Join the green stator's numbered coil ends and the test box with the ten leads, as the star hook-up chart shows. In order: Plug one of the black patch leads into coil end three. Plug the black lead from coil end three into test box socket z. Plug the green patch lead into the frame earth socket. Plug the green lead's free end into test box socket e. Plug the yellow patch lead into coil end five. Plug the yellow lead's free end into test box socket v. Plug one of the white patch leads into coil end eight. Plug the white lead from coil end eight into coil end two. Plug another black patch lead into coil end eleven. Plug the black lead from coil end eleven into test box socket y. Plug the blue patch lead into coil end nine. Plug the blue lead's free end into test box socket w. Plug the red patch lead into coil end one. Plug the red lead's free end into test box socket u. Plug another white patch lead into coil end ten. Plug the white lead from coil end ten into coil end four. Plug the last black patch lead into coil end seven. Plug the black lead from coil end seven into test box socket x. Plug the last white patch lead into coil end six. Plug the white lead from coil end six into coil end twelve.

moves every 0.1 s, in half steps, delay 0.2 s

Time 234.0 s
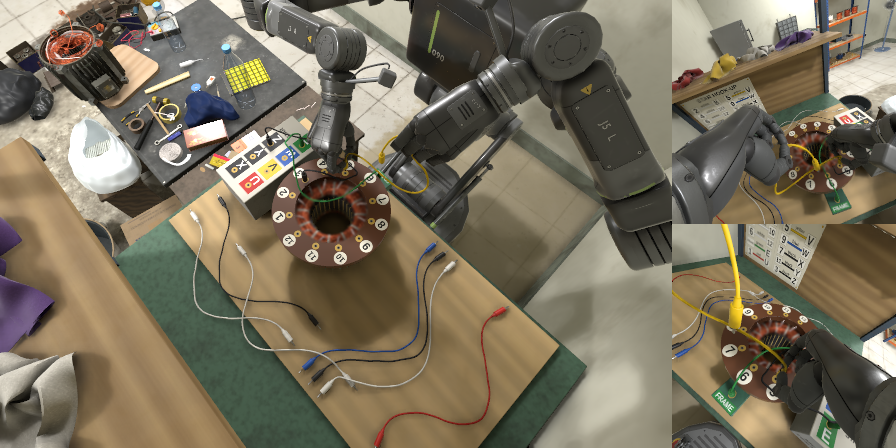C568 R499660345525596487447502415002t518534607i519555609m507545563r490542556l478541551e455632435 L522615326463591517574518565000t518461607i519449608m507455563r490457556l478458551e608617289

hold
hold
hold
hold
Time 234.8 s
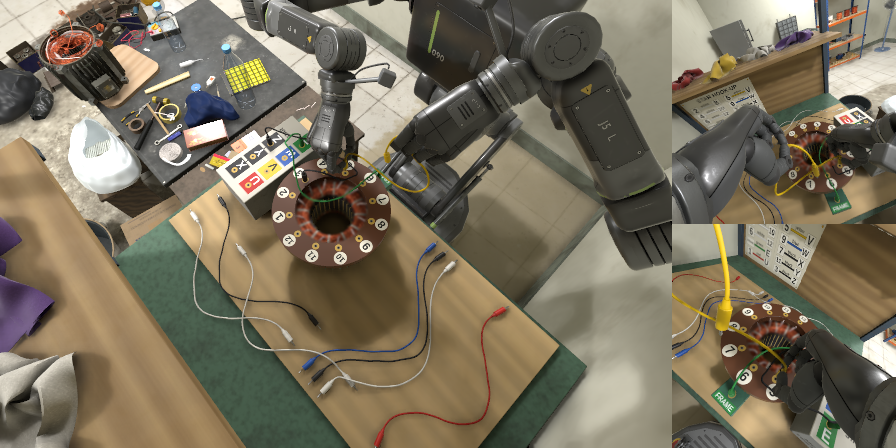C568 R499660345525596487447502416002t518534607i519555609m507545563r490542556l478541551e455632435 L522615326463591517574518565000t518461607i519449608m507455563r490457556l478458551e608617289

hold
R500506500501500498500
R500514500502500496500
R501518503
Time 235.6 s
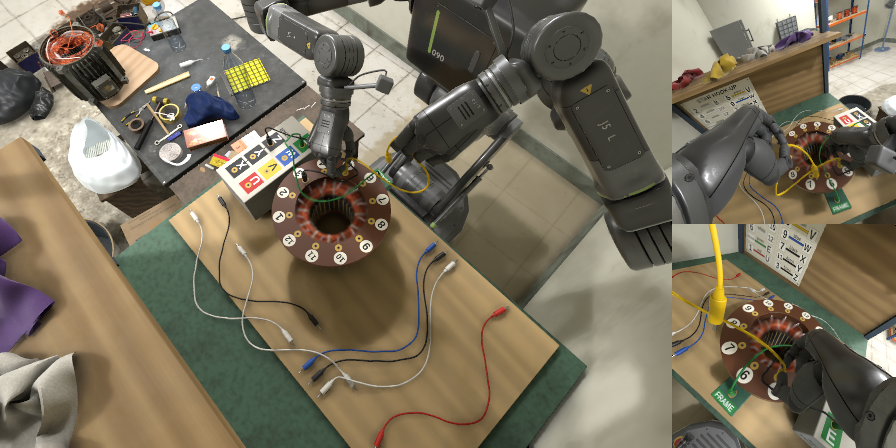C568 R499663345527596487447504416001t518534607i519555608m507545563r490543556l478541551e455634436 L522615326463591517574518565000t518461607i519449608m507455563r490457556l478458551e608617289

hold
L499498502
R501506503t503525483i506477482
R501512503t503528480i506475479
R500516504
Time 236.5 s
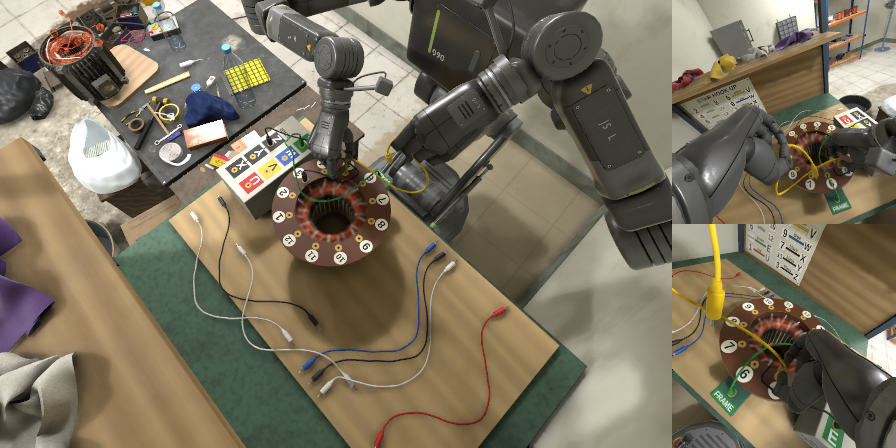C568 R499664345526596487447503416001t518534607i519556608m507545563r490543556l478541551e455635436 L522615327463591517574518565000t518461607i519449608m507455563r490457556l478458551e608617289

hold
hold
hold
hold
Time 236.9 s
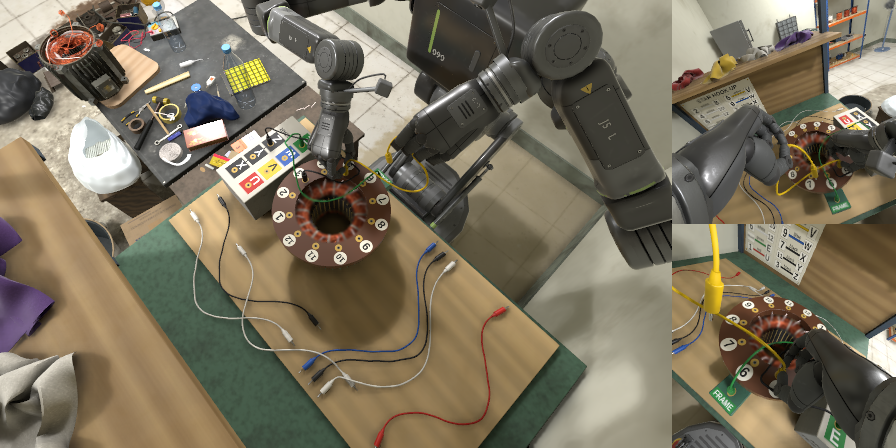C568 R499666345526595487447503416001t518534607i519556608m507545563r490543556l478541551e455636437 L522615327463591517574518565000t518461607i519449608m507455563r490457556l478458551e608617289

R501506503
R500494500
R501492498
R502494501t504529478i506473478
hold
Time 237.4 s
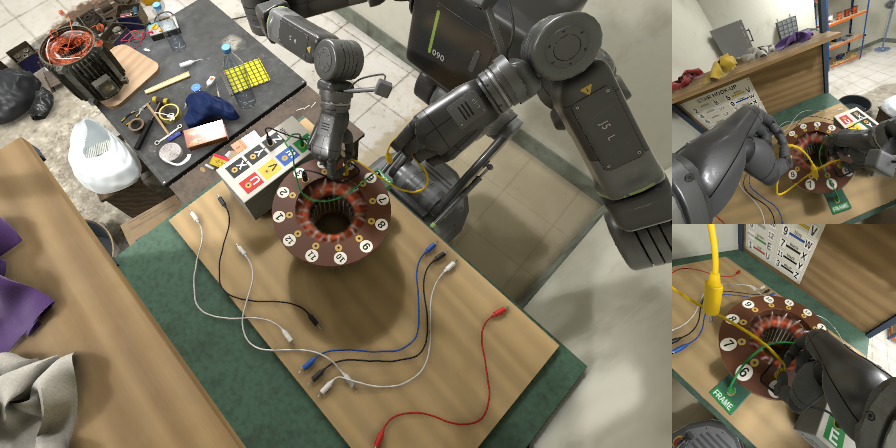C568 R499665345527596488447504416001t517535608i519556609m507545563r490543556l478541551e455636436 L522615326463591517574518565000t518461607i519449608m507455563r490457556l478458551e608617289

hold
R502498501i507472476
R502502501t505529478i507473477
Rt504522485i505479483m500500503r500499502l500500501
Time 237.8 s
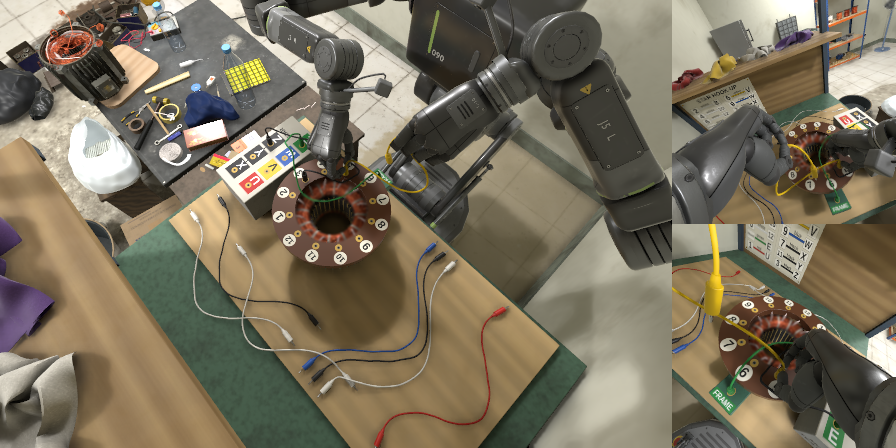C568 R499665345527596488447504416000t517535608i519556610m507545563r490543556l478541551e455636436 L522615326463591517574518565000t518461607i519449608m507455563r490457556l478458551e608617289

Rt502509493i502494493m500499506r500496504l501498503
Rt501498499i500505498m500499510r500498508l501498507
Rt500496500i499507499r500499507
Rt500495501i498508500m500500506
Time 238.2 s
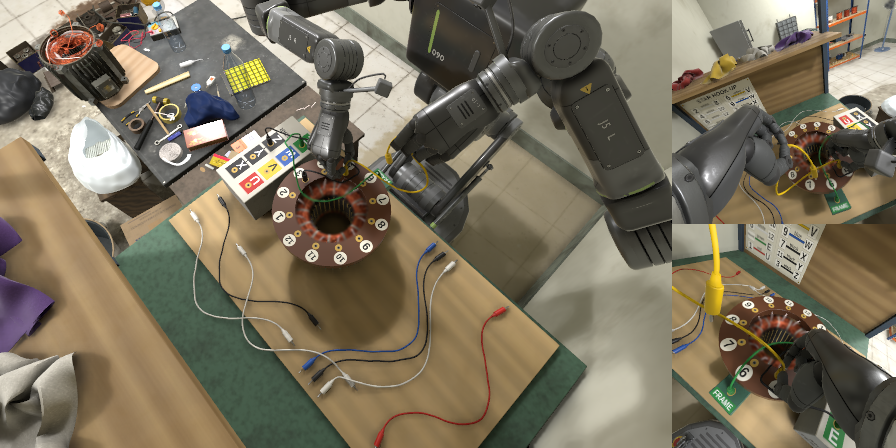C568 R499666345527596488447504415000t517535607i519557608m507544569r490540561l479540555e455636436 L522615327463591517574518565000t518461607i519449608m507455563r490457556l478458551e608617289

Rt500496499i499504500r500500502l500500502
Rt500499499i500501500
Ri500499500r500500501
hold
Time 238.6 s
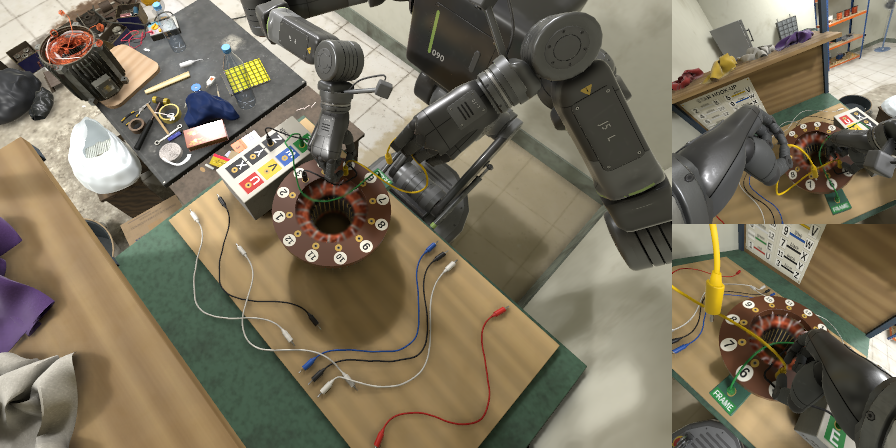C568 R499666345527596488447504416008t518531606i518564608m507544574r490540565l479539559e455636436 L522615326463591517574518565000t518461607i519449608m507455563r490457556l478458551e608617289

R498492504t500497500i500503500
R488470510t500495500i500505500
R474444516 L497498505
R457422522 L476498512
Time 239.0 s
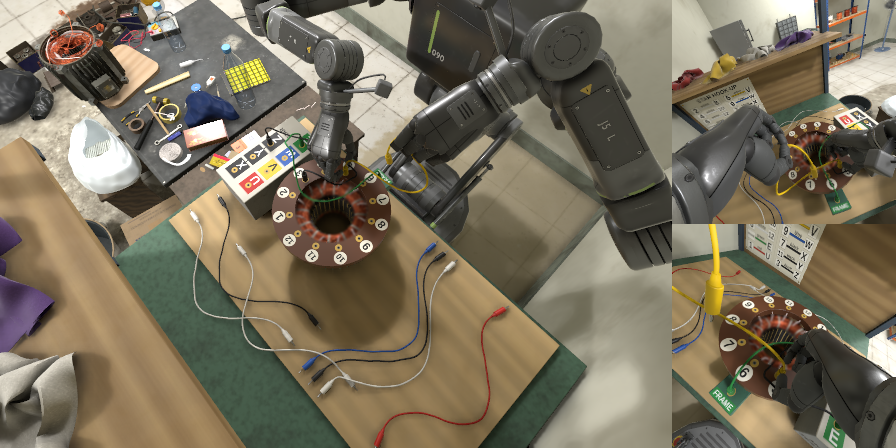C568 R498664345527596488447504416011t518528606i518566608m507544575r490540566l479539559e455635437 L522615326463591517574518565000t518461607i519449608m507455563r490457556l478458551e608617289

R441412526e493456535 L447500520
R428414530500498500500e493456548 L420502528501500498500
R419424534498494499500e494470554 L403502535
R407450539496490498500 L397500536
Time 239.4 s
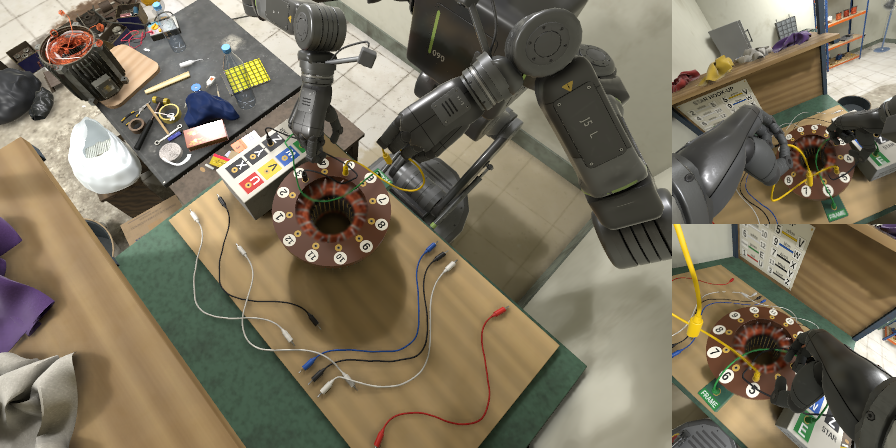C568 R487647350526596488447504415015t518526606i518568608m507544575r490540566l479539559e453627444 L512616329464592517574517565000t518461607i519449608m507455563r490457556l478458551e598616290

R398476544496486498500 L397502536
R393494545496484498500 L399500537501500503500e415486532
R394500544496484498500 L400500536
R395502542496482498500 L401502534
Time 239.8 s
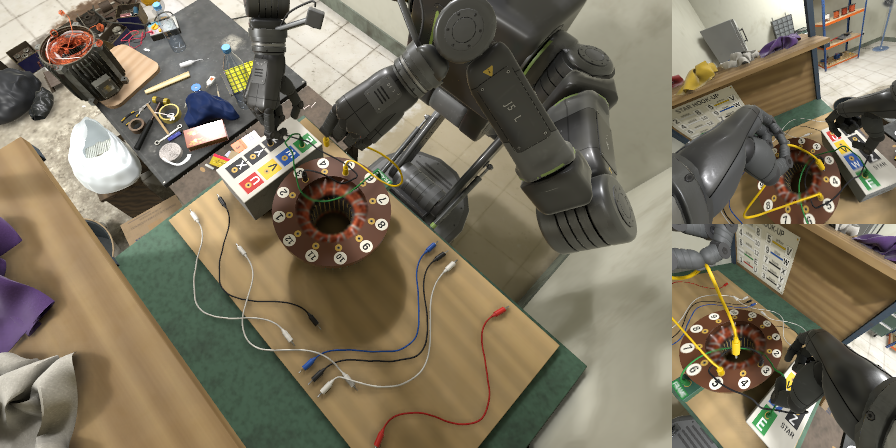C568 R469641357529595488453503412015t518526606i518568608m507544575r490540566l479539559e453627453 L493616335464592517574516565000t518461607i519449608m507455563r490457556l478458551e583614294

R397502541496482500500 L399504533
R412502535496484500500 L400502531
R431500527496488500500 L405500531
R465498515 L421500526
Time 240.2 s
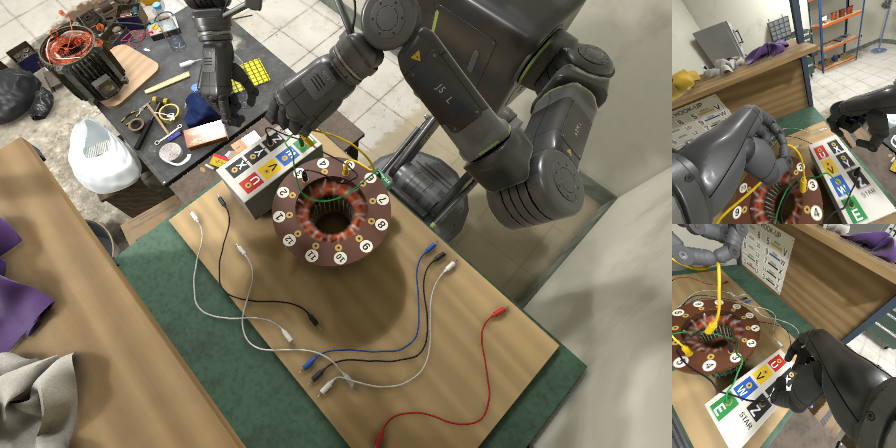C568 R447641365532594489464501407015t518526606i518568608m507544575r490540566l479539559e453630462 L472617342464592518574516565000t518461607i519449608m507455563r490457556l478458551e566611303

L441498519e459490539
L468496510
L492496503
hold
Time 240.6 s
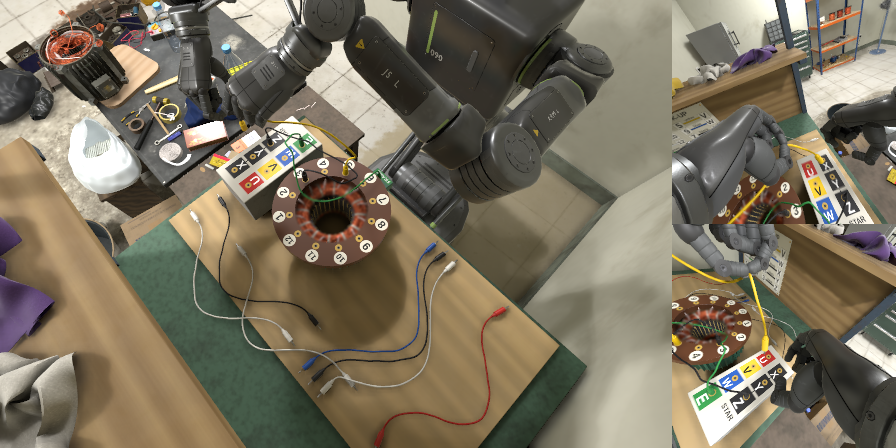C568 R440642368532594489468500405015t518526606i518568608m507544575r490540566l479539559e453631463 L456618347464592518574516565000t518461607i519449608m507455563r490457556l478458551e553610313

hold
hold
hold
L505498498
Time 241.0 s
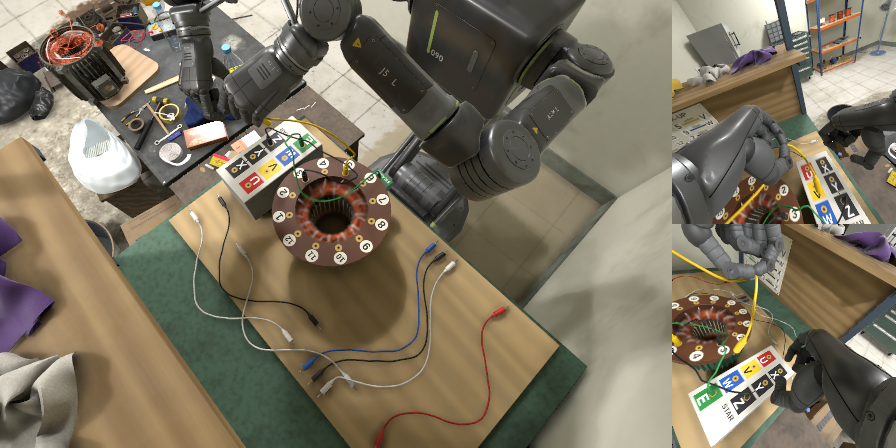C568 R440642368532594489468500405015t518526606i518568608m507544575r490540566l479539559e453631463 L456618347463591518574517565000t518461607i519449608m507455563r490457556l478458551e553609314

R505498498
L506496497
hold
hold
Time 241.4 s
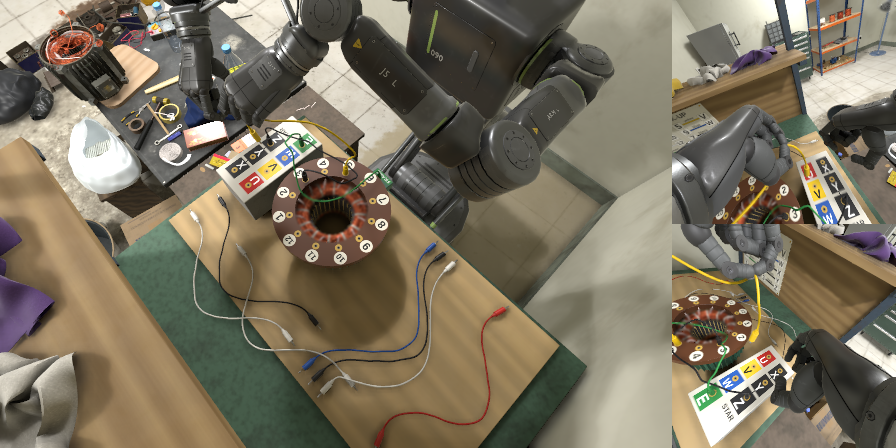C568 R441642368532594489468500405015t518526606i518568608m507544575r490540566l479539559e453631463 L456618347463591518574517565000t518461607i519449608m507455563r490457556l478458551e553610313

L504498502
hold
hold
hold
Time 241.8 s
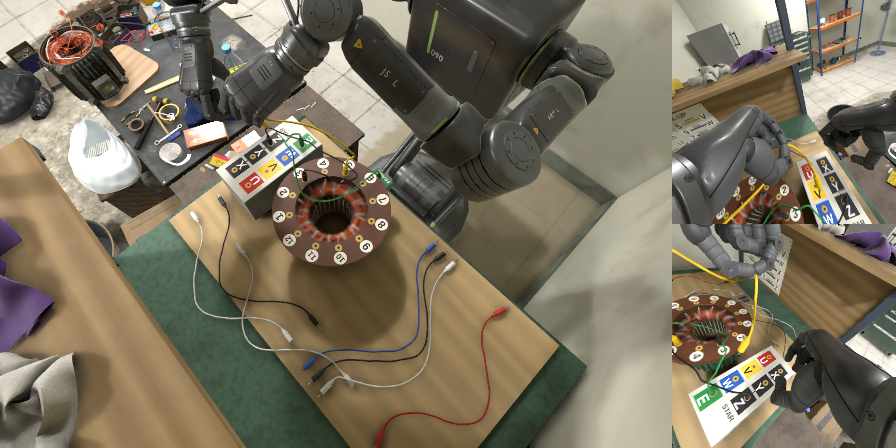C568 R441642368532594489468500405015t518526606i518568608m507544575r490540566l479539559e453631463 L456617347463591518574517565000t518461607i519449608m507455563r490457556l478458551e553610313

hold
hold
hold
hold
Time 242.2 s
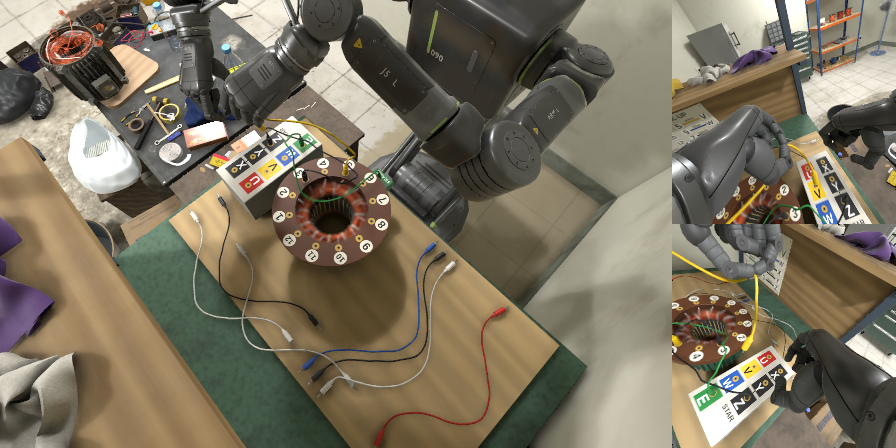C568 R441642368532594489468500405015t518526606i518568608m507544575r490540566l479539559e453631463 L456618347463591518574517565000t518461607i519449608m507455563r490457556l478458551e553610313

hold
hold
hold
hold
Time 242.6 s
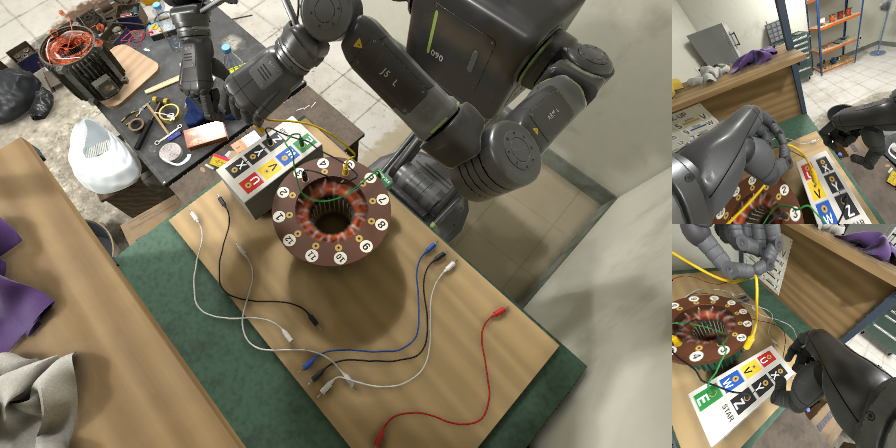C568 R441642368532594489468500405015t518526606i518568608m507544575r490540566l479539559e453631463 L456618347463591518574517565000t518461607i519449608m507455563r490457556l478458551e553610313

hold
R513498484510500489500
R522500466519502481500
R530502452524502476500
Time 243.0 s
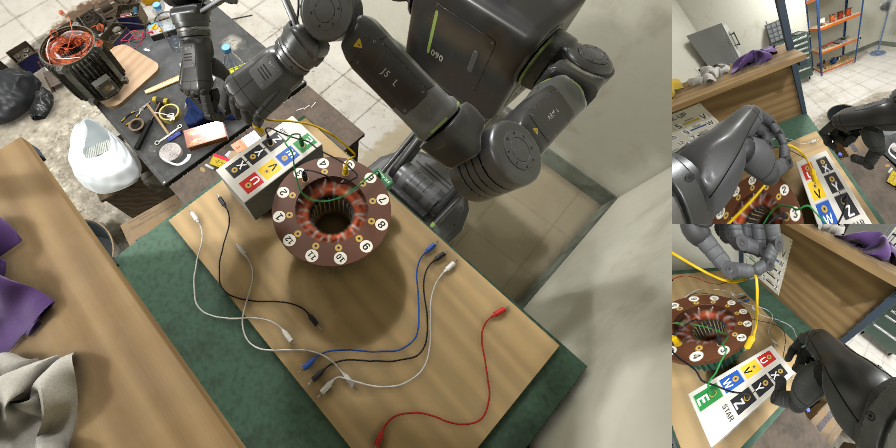C568 R441642367534593491468502405015t518526606i518568608m507544575r490540566l479539559e453631461 L456617347463591518574517565000t518461607i519449608m507455563r490457556l478458551e553610313

R534502452524502476500
R543496461517500484500e503482447
R548490473508500493500
R547488484t500503499i500497499m500500499
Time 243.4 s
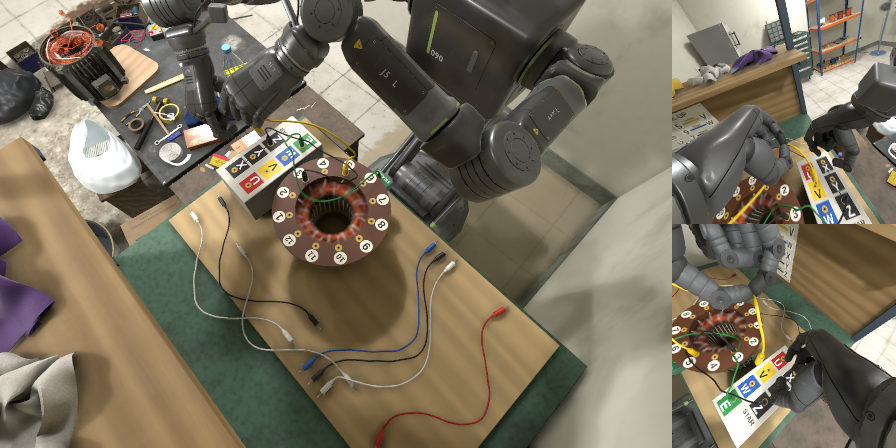C568 R447642359548588503469521407015t518526606i518568608m507544575r490540566l479539559e453629449 L456618347463591518574517565000t518461607i519449608m507455563r490457556l478458551e553610313

R539490486t500501500i500499500
R523492491t500504499i500496499r500500499
Rt500500501i500500501r499500500
Ri500501500m500500501
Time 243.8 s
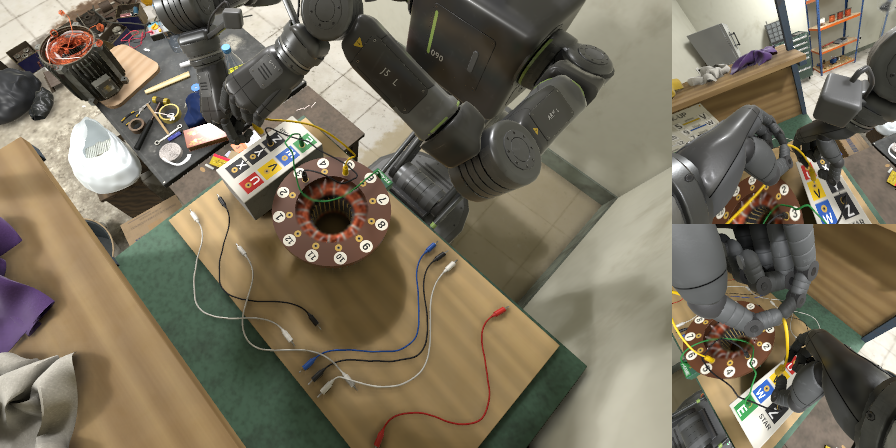C568 R455641356549587505469523408013t518527606i518566607m507544574r490540566l479539559e453627446 L456617348463591518574517565000t518461607i519449608m507455563r490457556l478458551e553609313

Rr500500501
R504498500
R504500497
R502502496
hold
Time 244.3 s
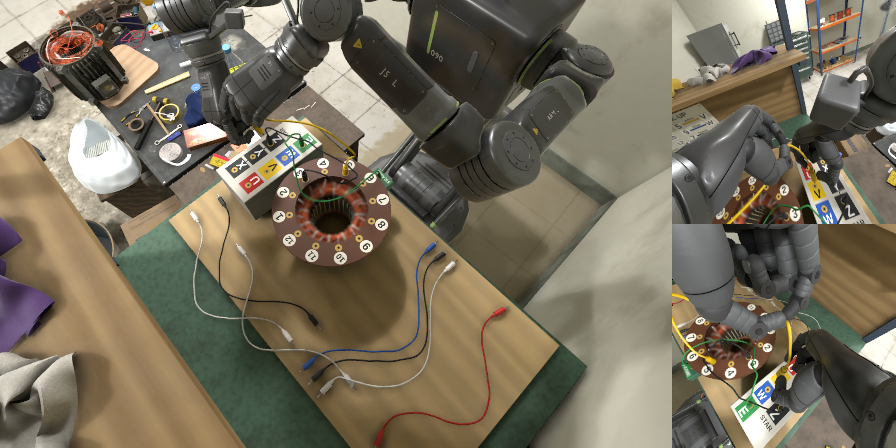C568 R455641356549587505469523408013t518528607i518567607m507544575r490540566l479539559e453627445 L456618347463591518574517565000t518461607i519449608m507455563r490457556l478458551e553610313

hold
hold
Rt500503499i500498500
Rt500505499i500495500
Rt500505500
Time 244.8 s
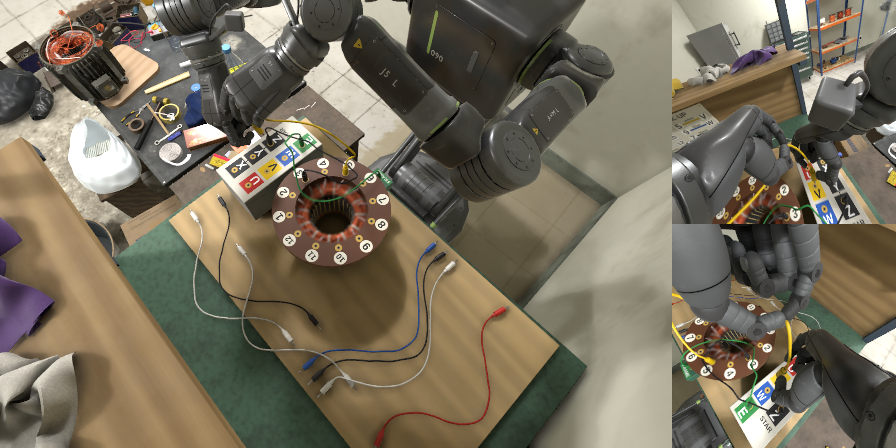C568 R455641355549587505469523408013t518528607i518567607m507544575r490540566l479539559e453627445 L456618347463591518574517565000t518461607i519449608m507455563r490457556l478458551e553610313

Ri500495500
Ri501495500
Rt500501500i501495500
Rt500502500i501495501
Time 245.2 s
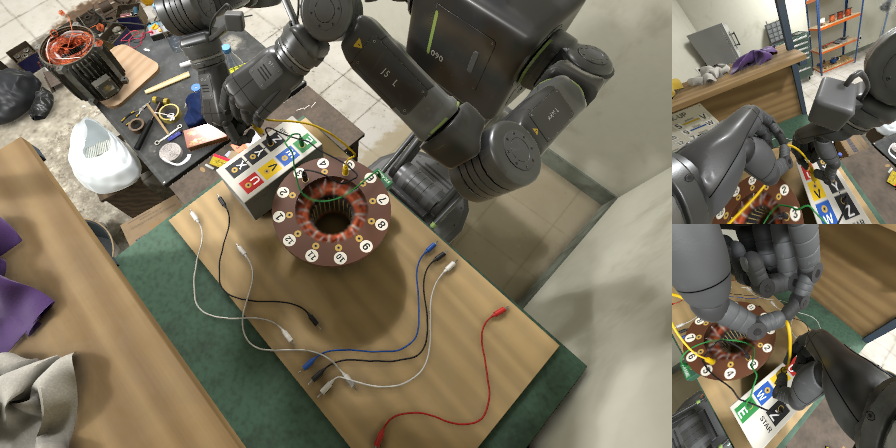C568 R455641355549587505469523408005t518533607i518561608m507544575r490540566l479539559e453627445 L456618347463591518574517565000t518461607i519449608m507455563r490457556l478458551e553610313

Rt500503500i500495501
Rt500503500i500495500
Rt500501498i500497498m500500499
Rt501508494i502491493m500500497r500500497l500500498
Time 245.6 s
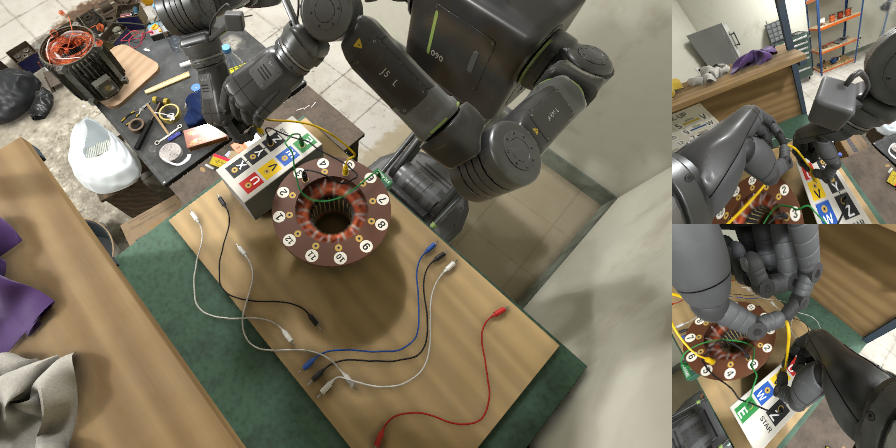C568 R455641355549587505469523408001t517534607i519556609m507544575r490540566l479539559e453627445 L456618347463591518574517565000t518461607i519449608m507455563r490457556l478458551e553610313

Rt502515491i503486490
Rt502517490i503485489m500500497r500500497l501500497
Rt502518490i504483489m500500497r500500497
Rm500500497r500500497l501501498
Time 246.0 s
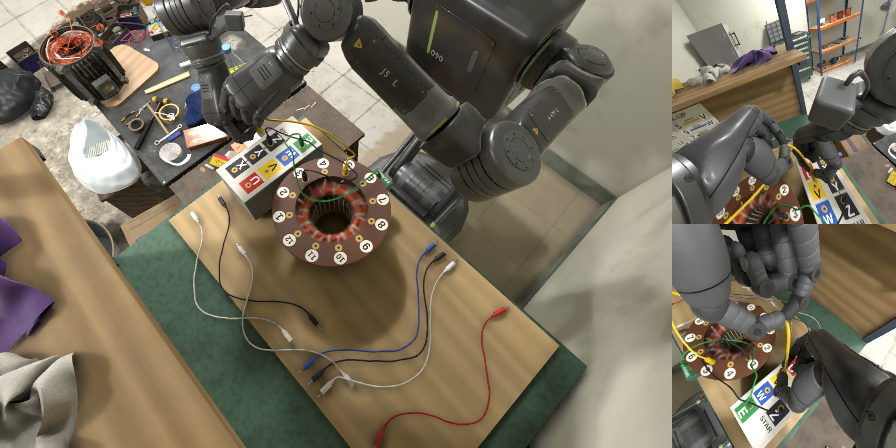C568 R455641355549587505469523408001t518534607i519556608m507544572r490540563l479539557e453627445 L456618347463591518574517565000t518461607i519449608m507455563r490457556l478458551e553610313

Rm500500497r500500497l501501498
Rt502518489i504483488m500500497r500500497l500500498
R503498499m500500497l500500498
R498500495495504509500m500500497r500501497l500500498 L505504496
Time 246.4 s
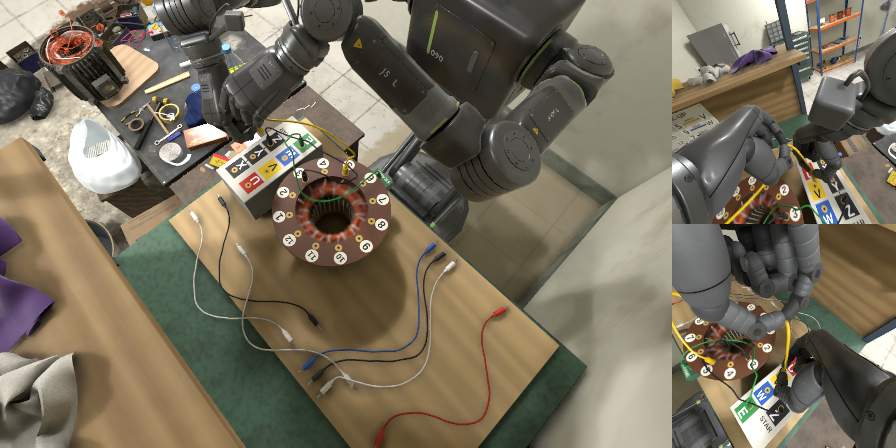C568 R455641355549587505469523408001t518534607i518555609m507544568r490540561l479540555e453627445 L456618347463591518574517565000t518461607i519449608m507455563r490457556l478458551e553610313

R495504488490508519500 L508512493
R493508487488510527500m500500497l500501498 L514522491
R493516487488510527500 L518532491
R497540492489506521500m500501498r499501499 L521558495
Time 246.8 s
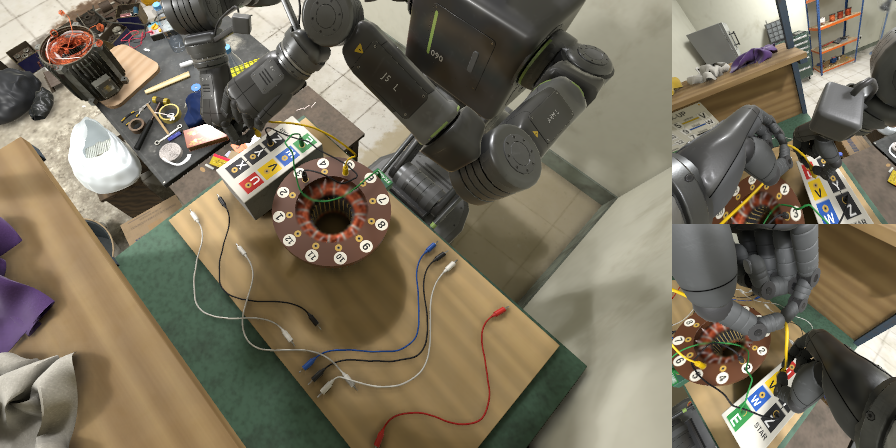C568 R454642354542591500464516408001t518534607i519555609m507544565r490541558l479540553e453627446 L457619347463591518574517565000t518461607i519449608m507455563r490457556l478458551e553610313

R500568496493504512500 L518580500
R503586499496502507500e500536525 L512592504e510550481
R504586500497502505500r500501499l500501499 L507588504e510546485
R505572503 L506574501
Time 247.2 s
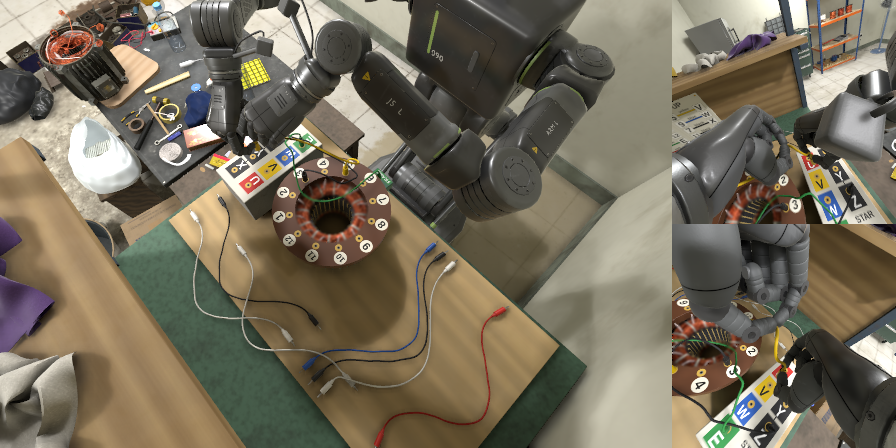C568 R452653352529595492459505409001t518534607i519555609m507545563r490542557l478541551e453632451 L460633346463591518574517565000t518461607i519449608m507455563r490457556l478458551e556618308

R504556500 L504556500
R503530499 L504530500
L503510499
hold
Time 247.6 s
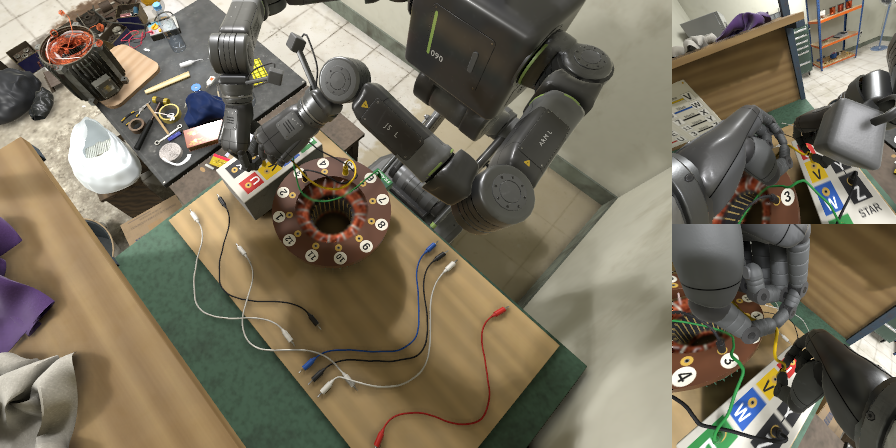C568 R452667352527596491458503409001t518534607i519555609m507545562r490542556l478542551e453638455 L460647346463591518574517565000t518461607i519449608m507455563r490457556l478458551e557626306

R504498502
hold
L503500499
R500506500497500496500 L503510499
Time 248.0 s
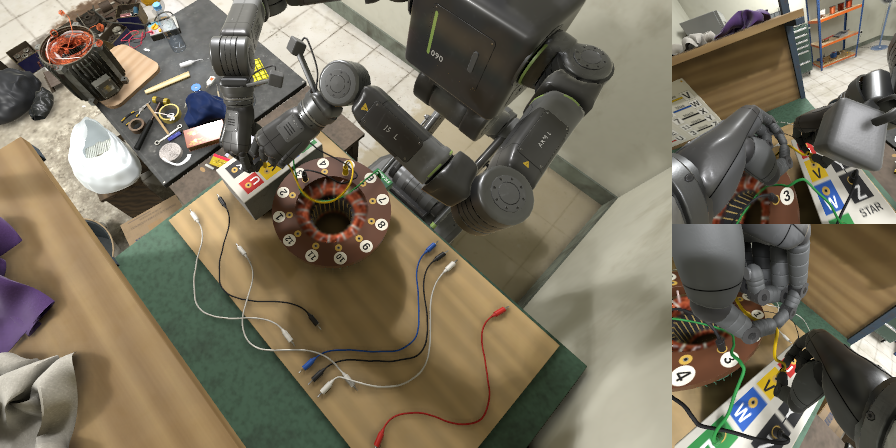C568 R452668352527596491458503409001t518534607i519555609m507545562r490542556l478542551e453639455 L460648346463591518574517565000t518461607i519449608m507455563r490457556l478458551e557627306

R500514500497500494500 L503522499
R500520500497500494500 L502528501
R502514501 L502524501
R502508501 L503514499
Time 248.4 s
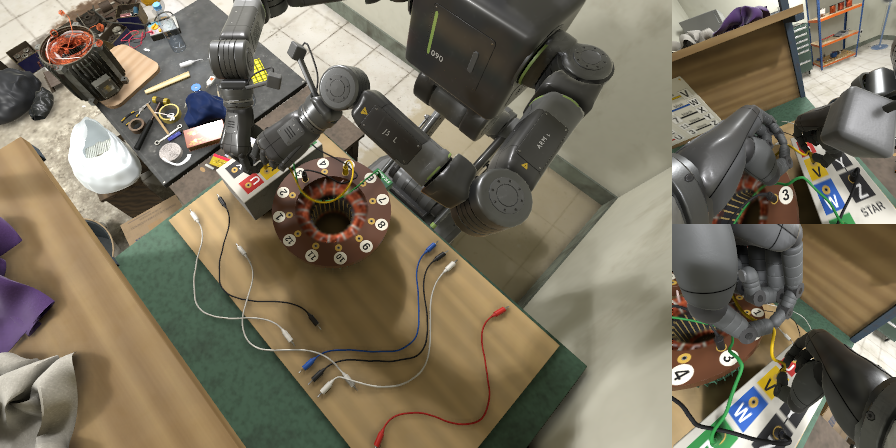C568 R452670352530595490459503409001t518534607i519555609m507545562r490542556l478542551e453640456 L460651346463591518574517565000t518461607i519449608m507455563r490457556l478458551e558629306

L504504500
hold
hold
hold
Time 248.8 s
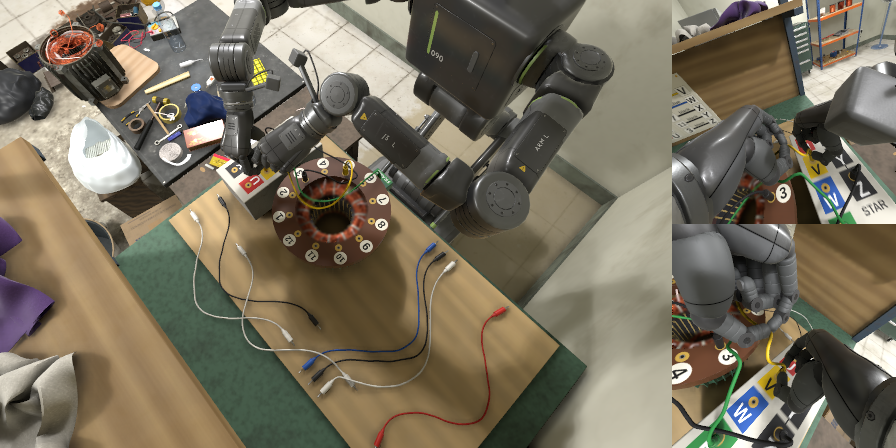C568 R452671352531594489459503409001t518534607i519555609m507545562r490542556l478542551e453641456 L460654346463591518574517565000t518461607i519449608m507455563r490457556l478458551e558631306

hold
R504508500t502521486i504481486 L503498499
R504514500t503527481i506476480
R504518502t503528480i506475479r500501500
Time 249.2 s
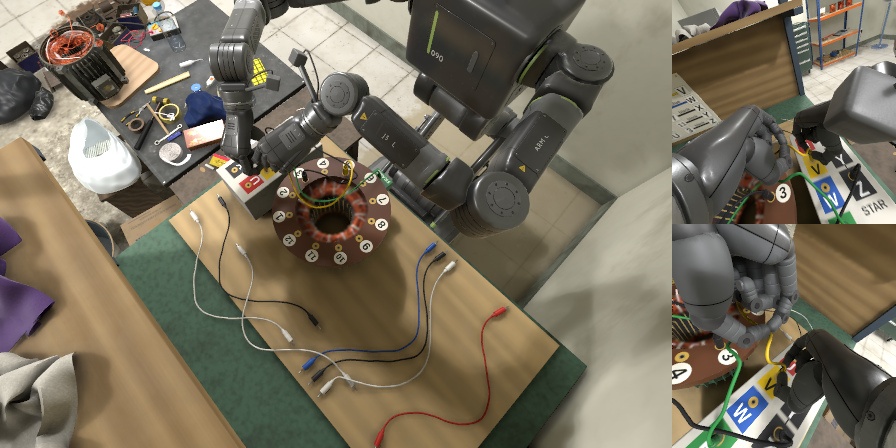C568 R452671352531594489459503409001t518534607i519555609m507545562r490542556l478542551e453641456 L460654346463591518574517565000t518461607i519449608m507455563r490457556l478458551e558631306

R503518504t504528479
R503522504
R504526505
Rt503528479
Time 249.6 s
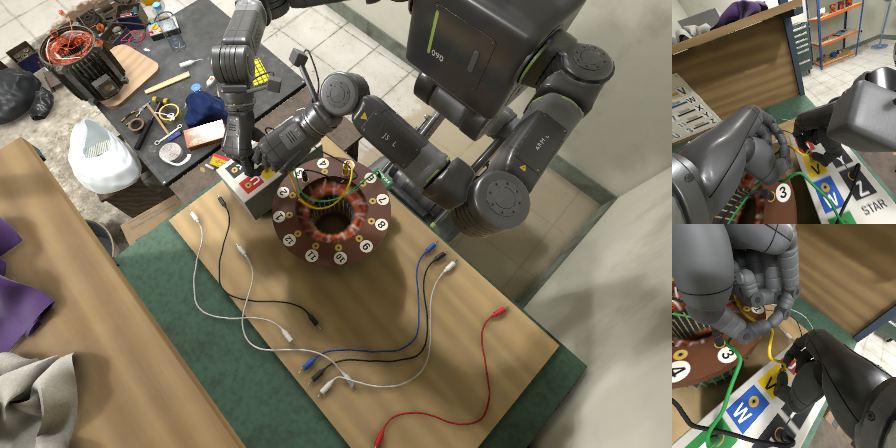C568 R452673352531594488459502409001t518534607i519556609m507545562r490543556l478542551e454642457 L460654346463591518574517565000t518461607i519449608m507455563r490457556l478458551e558631306

hold
hold
hold
R504506502
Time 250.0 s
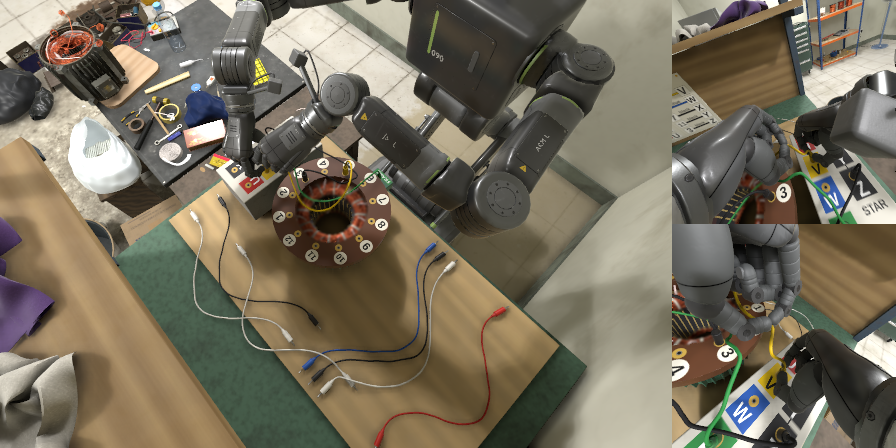C568 R452674352531594488459502409001t518534607i519556609m507545562r490543556l478542550e454643457 L460654346463591518574517565000t518461607i519449608m507455563r490457556l478458551e558631306

R503496499
R503494499
R504494500
hold
